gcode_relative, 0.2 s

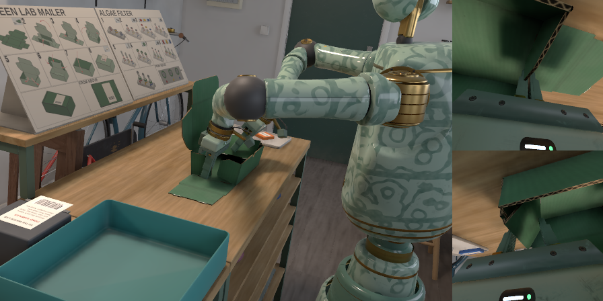R 494 -79 892, 52 2 -86, 3 100 4, 45. L 521 118 857, 21 0 -98, 2 100 0, 2. Base. Camera 128 1212 1321, 28 -90 -32, -94 -33 11

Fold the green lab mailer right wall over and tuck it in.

T1 G91 G1 X2.9 Y-3.8 Z-7.4 A-3.7 B-2.1 C0.1 S38.2
T2 G91 G1 X0.0 Y0.0 Z0.0 A0.0 B0.0 C0.0 S0.0
